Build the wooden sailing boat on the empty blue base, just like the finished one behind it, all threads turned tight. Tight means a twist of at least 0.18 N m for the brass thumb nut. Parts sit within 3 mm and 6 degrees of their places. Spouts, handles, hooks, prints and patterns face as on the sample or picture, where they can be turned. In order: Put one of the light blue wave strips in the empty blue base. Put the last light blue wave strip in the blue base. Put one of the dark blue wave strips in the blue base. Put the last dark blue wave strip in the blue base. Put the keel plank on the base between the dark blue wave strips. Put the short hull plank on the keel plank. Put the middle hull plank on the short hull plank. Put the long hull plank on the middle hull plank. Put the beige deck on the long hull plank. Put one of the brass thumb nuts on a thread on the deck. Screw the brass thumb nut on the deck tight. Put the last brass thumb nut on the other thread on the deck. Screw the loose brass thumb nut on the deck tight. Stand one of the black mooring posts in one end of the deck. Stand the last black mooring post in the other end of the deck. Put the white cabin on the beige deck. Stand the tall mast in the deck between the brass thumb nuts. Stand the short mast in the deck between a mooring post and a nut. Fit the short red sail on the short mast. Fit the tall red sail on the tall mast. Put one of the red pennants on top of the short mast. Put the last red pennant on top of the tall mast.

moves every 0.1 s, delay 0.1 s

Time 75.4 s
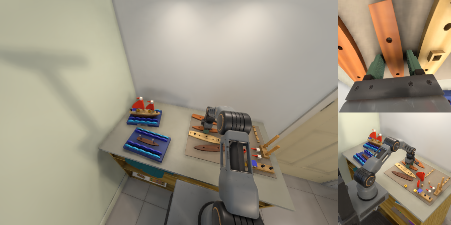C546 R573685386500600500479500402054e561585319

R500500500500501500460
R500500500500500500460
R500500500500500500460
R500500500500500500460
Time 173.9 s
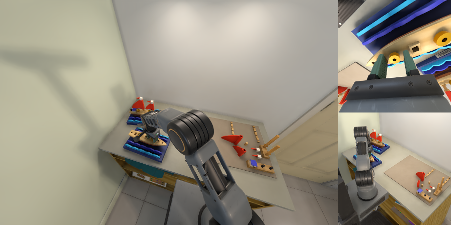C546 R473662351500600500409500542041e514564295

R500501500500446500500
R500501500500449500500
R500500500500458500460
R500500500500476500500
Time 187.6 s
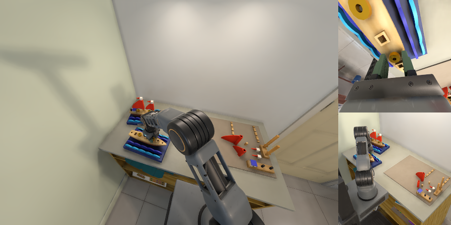C546 R473662351500600500541500591034e514563295

R500500500500441500500
R500500500500441500500
R500500500500441500500
R500500500500441500500
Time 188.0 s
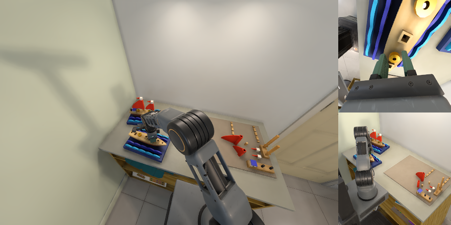C546 R473662351500600500455500589034e514564295

R500500500500441500500
R500500500500442500500
R500500500500441500500
R500500499500441500500
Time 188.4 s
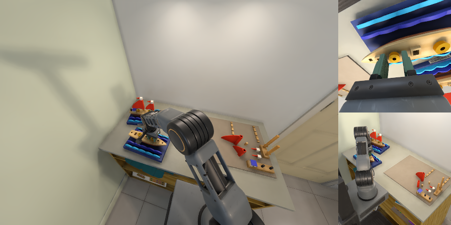C546 R473662351500600500402500522034e514564295

R501500499500449500466
R501500500500470500500
hold
hold
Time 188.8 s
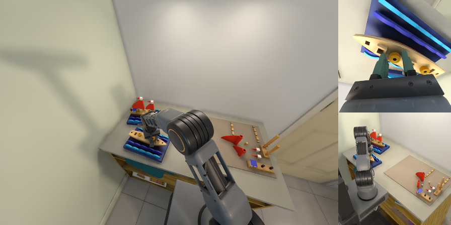C546 R473662351501600500407501463030e514564295

hold
hold
R500499500500507500500
R500499500500529500500
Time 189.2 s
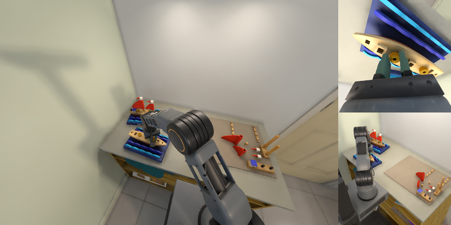C546 R473662351500600500407500463024e514564295

R500499500500550500500
R500499500500558500500
R500499500501559500500
R500499500501559500500
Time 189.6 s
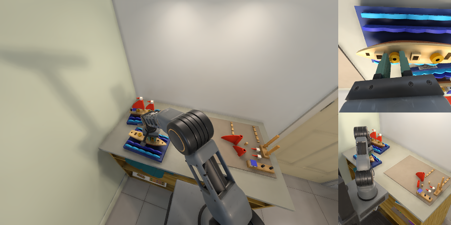C546 R473663351500600500406500535024e514564295

R500499500500559500500
R500499500500559500500
R500499500500558500500
R500499500500558500500
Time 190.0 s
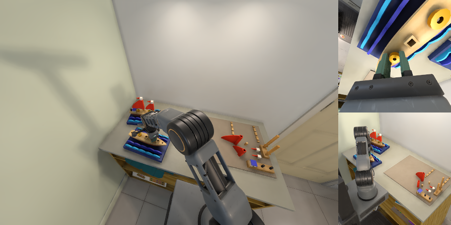C546 R473663351500600500468500595024e514564295

R500499500500559500500
R500499500500559500500
R500499500500559500500
R500499500500559500500
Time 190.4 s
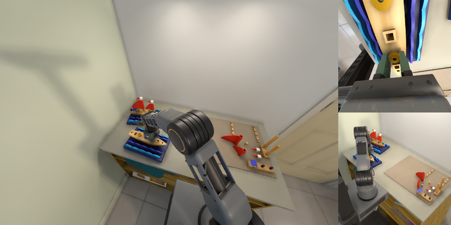C546 R473663351500600500543500590024e514564295

R500499500500559500500
R500499500500559500500
R500499500500559500500
R500499500500559500500
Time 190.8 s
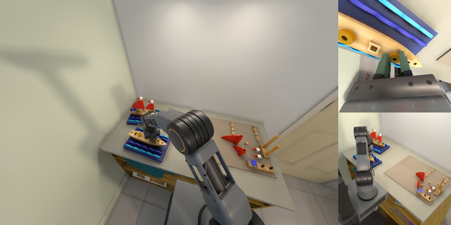C546 R473663351500600500599500513024e514564295

R500499500500559500500
R500499500500559500500
R500499500500559500500
R500499500500559500500
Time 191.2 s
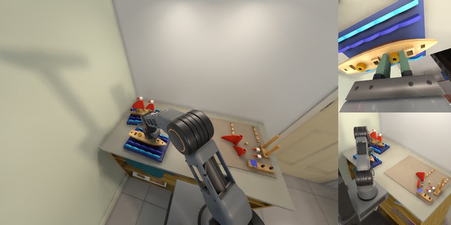C546 R473663351500600500572500431024e514564295

R500499500500559500500
R500499500500559500500
R500499500500559500500
R500498500500559500500
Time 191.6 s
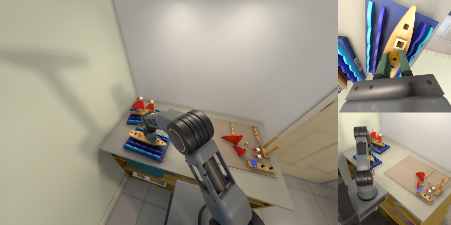C546 R473663351500600500503500400024e514564295

R500498500500551500500
R500498500500529500500
R500498500500510500500
hold
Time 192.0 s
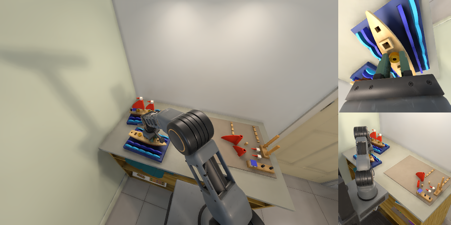C546 R473663351500600500438500421024e514564295

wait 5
R500497500500500500510
hold
hold
hold
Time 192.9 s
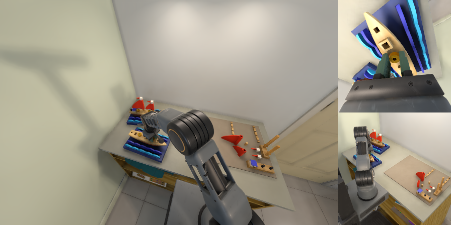C546 R473663351500600500438500422025e514564295

hold
hold
R501501500499493500500
R501501499499472500500
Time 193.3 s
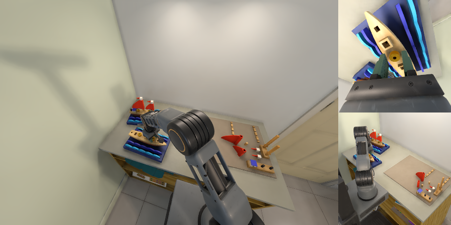C546 R473662351500600500441500419034e514563295

R500501500500453500500
R500500500500446500500
R500500500500445500500
R500500500500445500500
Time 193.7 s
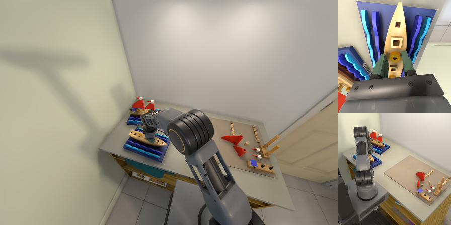C546 R473662351500600500502500400034e514564295

R500500499500445500500
R500500499500444500500
R501500500500444500500
R501500500500445500500
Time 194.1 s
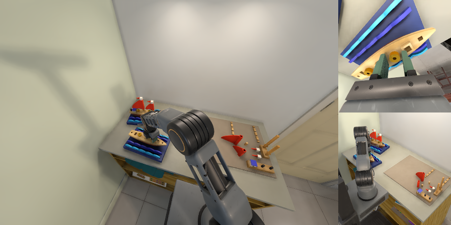C546 R473662351500600500582500442034e514563295

R500500500500445500500
R500499500500445500500
R500499500500445500500
R500500500500444500500
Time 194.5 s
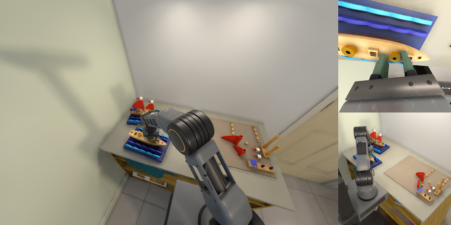C546 R473662351500600500599500511034e514563295

R500500500500444500500
R500500500500445500500
R500500500500445500500
R500500500500445500500
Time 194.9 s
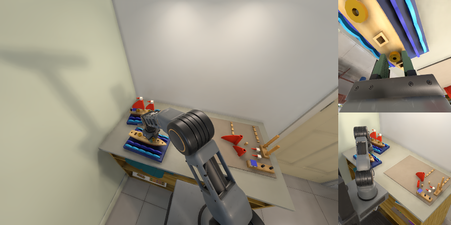C546 R473662351500600500550500587034e514563295

R500500500500445500500
R500500500500445500500
R500500500500444500500
R500500500500444500500
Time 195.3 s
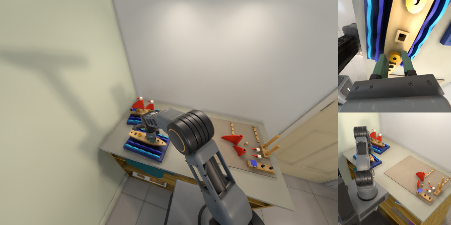C546 R473662351500600500469500595034e514563295

R501499500500445500500
R501499500500445500500
R500500500500445500500
R500500500500445500500
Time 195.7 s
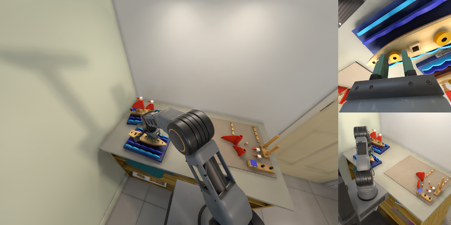C546 R473662351500600500409500542034e514563295

R500500500500451500500
R500500500500472500500
R500500500500491500500
hold
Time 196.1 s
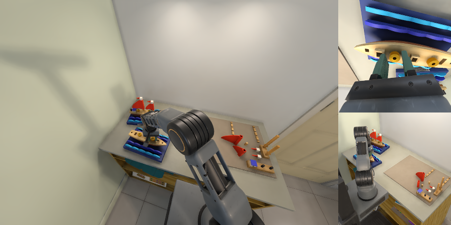C546 R473662351500600500400500497034e514564295

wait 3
R500501500
R500502500
hold
hold
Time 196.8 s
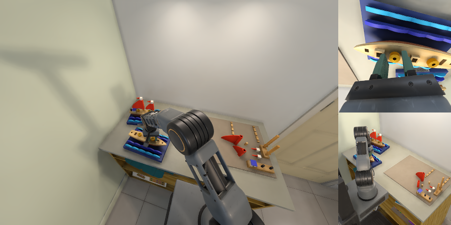C546 R473663351500600500400500497034e514564295

R501500500500500500495
hold
hold
hold
R500499500500500500495
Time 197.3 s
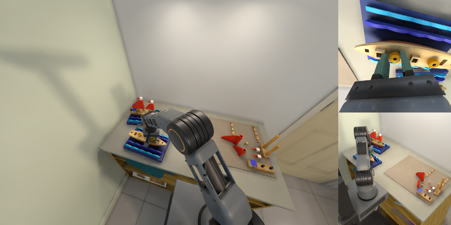C546 R473663351500600500400500497029e514564295

hold
R500499500500500500495
hold
R500499500500501500500
R500499500500518500500
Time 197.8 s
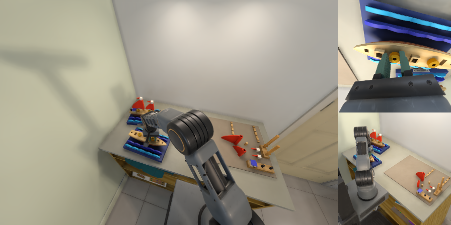C546 R473663351500600500400500497025e514564295

R500499500500542500500
R500499500500555500500
R500499500500558500500
R500499500500559500500
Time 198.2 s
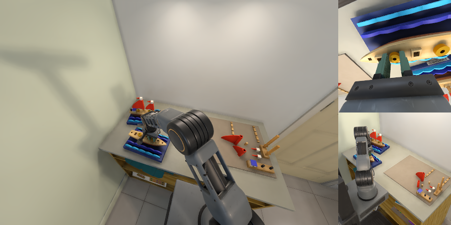C546 R473663351500600500412500547025e514564295

R500499500500561500500
R500499500500561499500
R500499500500561500500
R500500500500562500500
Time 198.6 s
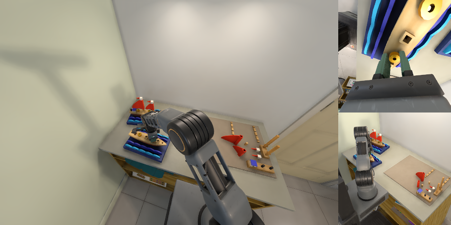C546 R473663351500600500490500600026e514564295

R500500500500561500500
R500500500500561500500
R500500501500561500500
R500500501500561500500
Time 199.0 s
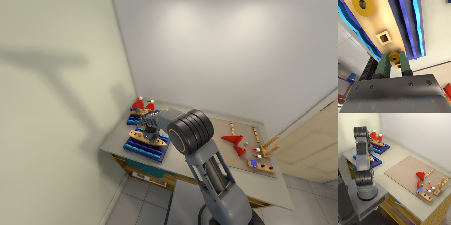C546 R473663351500600500571500570026e514564295

R500500501500562500500
R500500501500561500500
R500500500500561500500
R500500500500561499500
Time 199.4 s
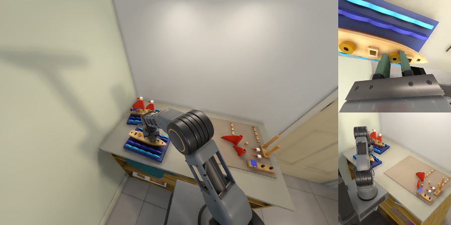C546 R473663351500600500599500488025e514564295

R500500500500561499500
R500500500500544500500
R500500500500520500500
R500500500
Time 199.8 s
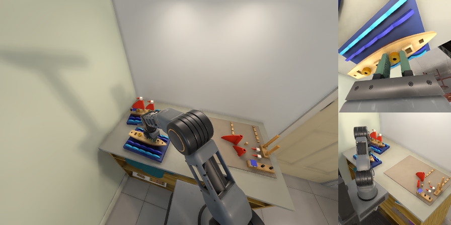C546 R473663351501600500568499427025e514564295

hold
R500500500500501500511
hold
hold
hold
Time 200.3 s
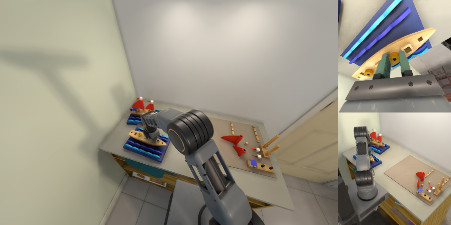C546 R473663351500600500567499426025e514564295

hold
hold
hold
hold
R504485499500500500495
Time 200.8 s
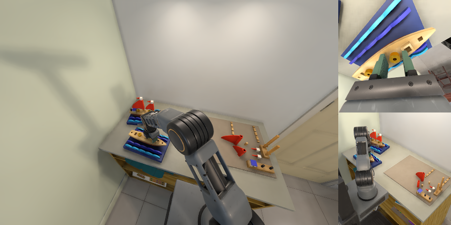C546 R473663351501600500566499425036e514564295

R511472498
R529476494501502500500
R546490490501503500500
R554498488501504500500
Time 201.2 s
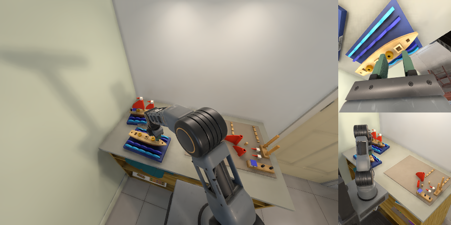C546 R482654349500600501565500424031e519558291

R555501488501505500500
R554503488501505499500
R554503488500506499500
R555503488500507499500
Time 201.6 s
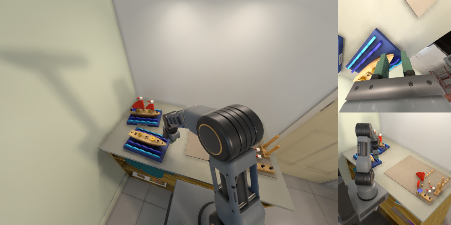C546 R509655343500600502558501419031e533548284

R555503488501508499497
R555503488501508499497
R554503488500509498500
R554503489500511498500
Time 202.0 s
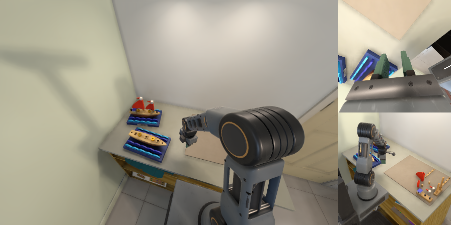C546 R533656338502600503548502412028e542545280

R554503489501511499500
R555503488501512499500
R555502489500513498500
R555503489500513498500
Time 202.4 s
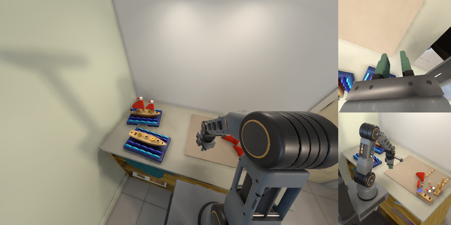C546 R556658332503600503531502405028e551543277

R555503489500513498500
R555503488500513498500
R555503489500513498500
R556503489500513499500
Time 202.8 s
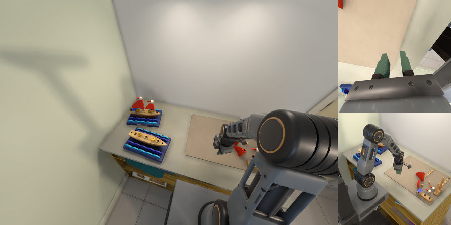C546 R580659327506600502512502401028e559543276

R556503489500512499500
R555503489499511498500
R555503489499511498500
R556503489500510498500
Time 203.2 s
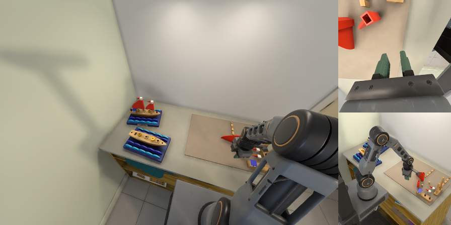C546 R604660322507600501495501400028e569546277

R556503489500509498500
R556503489499508498500
R556503489499507499500
R556504489499506499500
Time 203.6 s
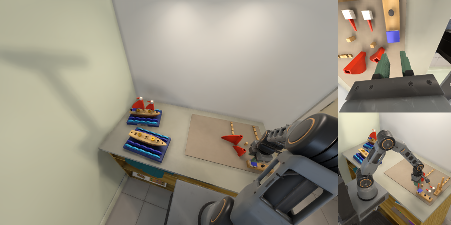C546 R625661317508600499484501401028e577549277

R556504489499506498500
R555507489499505498500
R550511490499504499500
R535520493
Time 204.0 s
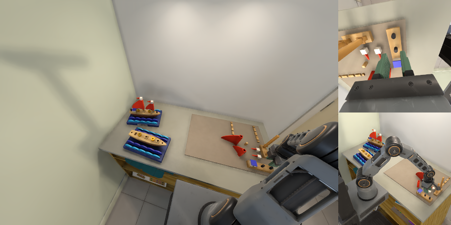C546 R648664312510600498476500403028e590556277

R518525497
R507518500500500499500
hold
hold
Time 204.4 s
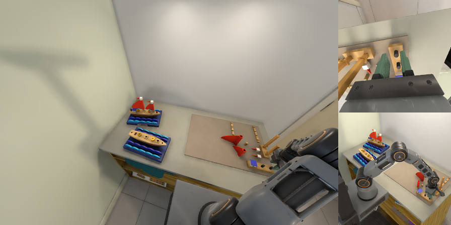C546 R656672310510599497474500403028e598564279

hold
hold
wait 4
R499508498
R498516497
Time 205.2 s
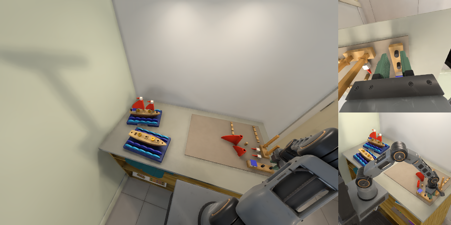C546 R656673310510599497474500403028e599565279

R499520497
R500517499
R500510500
hold
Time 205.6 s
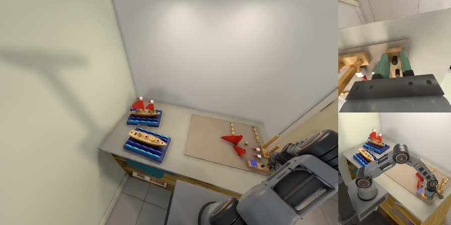C546 R655680309510599497474500403028e601568281

hold
R499500500500501500472
hold
R500500500500500500500
hold
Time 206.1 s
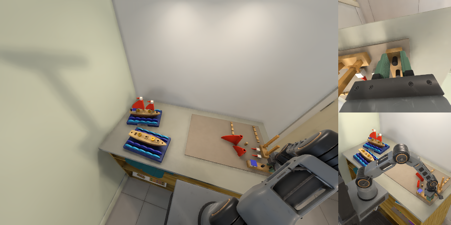C546 R655680310510599497473500404028e601568281

hold
hold
hold
hold
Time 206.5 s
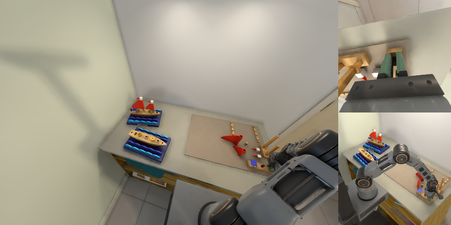C546 R655680309510599497474500404011e601568281

hold
hold
R500487500
R498473500
R491462502500498500500
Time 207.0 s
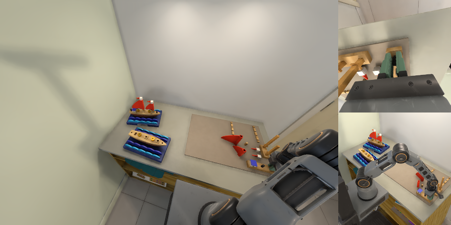C546 R655674309510599497474500403011e599565279

R481459505500495500500
R467467509500492500500
R456480512500489500500
R450490513500487501500
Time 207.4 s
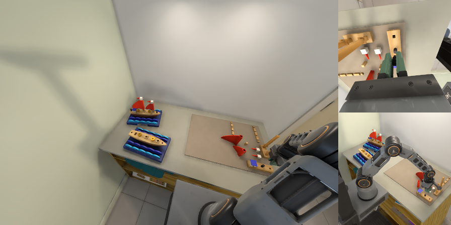C546 R642660313511599498485500401011e586553276

R449496513500486501500
R448498513500485501500
R448498514500484500500
R448498513500484500500
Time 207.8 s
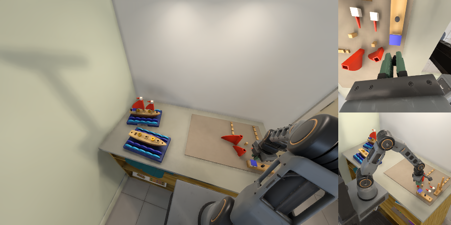C546 R619659319511599501507500400011e574547276

R448498513500483501500
R448498514500482501500
R448498514500481501500
R448498513500480501500
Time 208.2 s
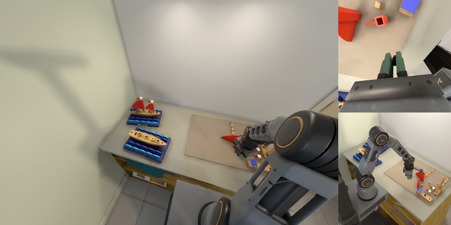C546 R596658325510599503534500406011e564544275

R448498514500480501500
R448498514500479500500
R448498514500479500500
R448498514500479501500
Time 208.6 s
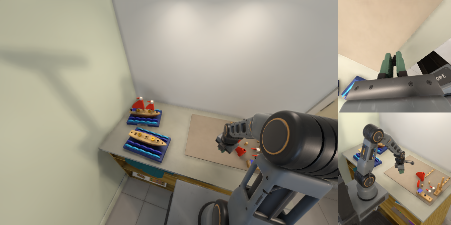C546 R576657330509599505558499418011e557543275

R448498514500479501500
R448498514500479501500
R447498514500479501500
R447498514500480501500
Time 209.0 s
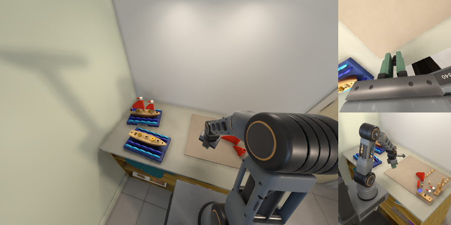C546 R551656336507599508582499443011e548543276

R447498515500481501500
R447498515500481501500
R448498514500481501500
R448498514500482501500
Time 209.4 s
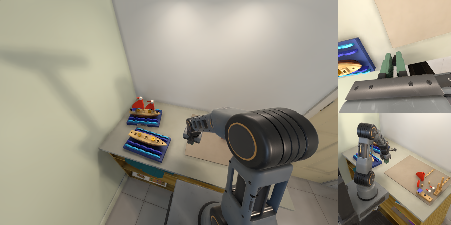C546 R528654342504599509595499469011e541545280

R447499514500484500500
R447499515500485500500
R447498515500485501500
R447498514501485501500
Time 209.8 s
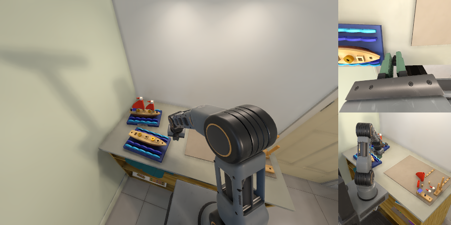C546 R505653348502600510600499492011e531549285

R447498514501486501500
R448498514500487501500
R448498514500488500500
R448498513500489500500
